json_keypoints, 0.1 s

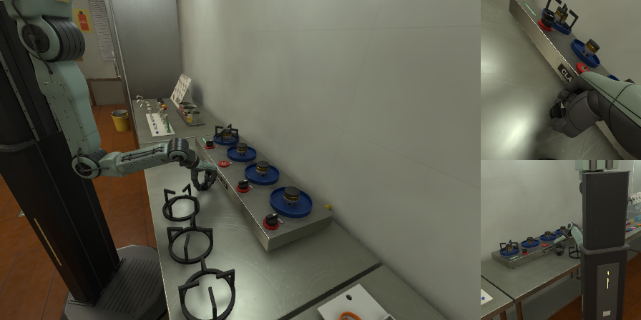R 458 139 21, 0 0 -100, 55 83 0, 29, tips 20 31 148, 31 80 149, 7 79 149, -13 49 74. Base. Camera 689 -642 603, -8 87 -48, 99 11 4
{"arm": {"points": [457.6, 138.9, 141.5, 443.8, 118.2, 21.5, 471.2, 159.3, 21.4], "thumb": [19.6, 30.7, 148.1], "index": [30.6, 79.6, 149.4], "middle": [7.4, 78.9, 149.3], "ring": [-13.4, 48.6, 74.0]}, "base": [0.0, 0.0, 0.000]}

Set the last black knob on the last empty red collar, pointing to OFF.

{"arm": {"points": [458.6, 140.0, 160.4, 448.8, 125.5, 40.4, 468.2, 154.0, 40.4], "thumb": [22.5, 58.6, 139.6], "index": [28.7, 64.8, 145.3], "middle": [7.1, 64.5, 144.0], "ring": [-13.4, 49.6, 71.0]}, "base": [-0.1, 0.0, 0.000]}
